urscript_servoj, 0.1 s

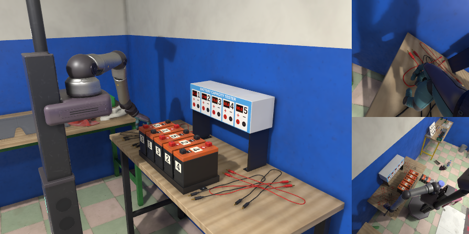R joints -46 92 11 55 96 -38 -53, 514 442 830, 1 7 -100, 98 -17 0, 14, tips 17 27 106, 17 68 108, 6 43 74, -10 40 66, -21 39 60. Torso joints 918. Base. Camera -217 -1179 1502, 49 81 -32, 85 -52 -2
servoj([-0.8063, 1.5991, 0.1971, 0.9565, 1.6735, -0.6642, -0.9206])
rq_move(218)
set_thumb([0.017, 0.027, 0.106])
set_index([0.017, 0.068, 0.108])
set_middle([0.006, 0.043, 0.074])
set_ring([-0.010, 0.040, 0.066])
set_little([-0.021, 0.039, 0.060])
set_torso([0.918])
set_base([0.000, 0.000, 0.0000])

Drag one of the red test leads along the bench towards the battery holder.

servoj([-0.8075, 1.6141, 0.1976, 0.9410, 1.6726, -0.6634, -0.9215])
rq_move(219)
set_middle([0.006, 0.044, 0.074])
set_ring([-0.010, 0.041, 0.066])
